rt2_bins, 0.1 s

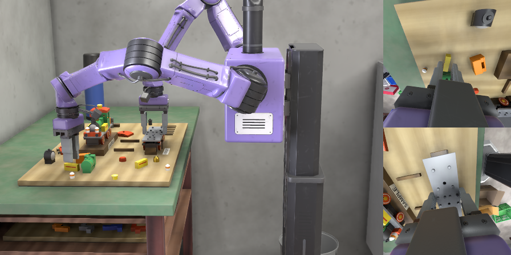R 380 -91 76, 0 0 -100, -100 -4 0, 59. L 585 183 63, 0 0 -100, -23 -97 0, 23. Base. Camera 53 1684 526, 11 -96 -24, -99 -11 -2

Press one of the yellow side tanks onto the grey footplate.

0 129 128 126 128 128 126 122 128 129 123 128 128 126 192 128 128 128
